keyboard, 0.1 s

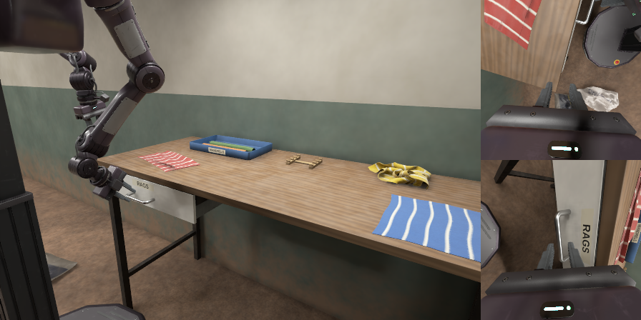R -411 421 968, 40 71 58, 40 -71 59, 28. L -577 221 1128, 7 99 15, -42 17 -89, 34. Base. Camera 1202, 0 28 96, 100 0 0

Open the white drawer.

R> d3 f6 w4 k1 j1
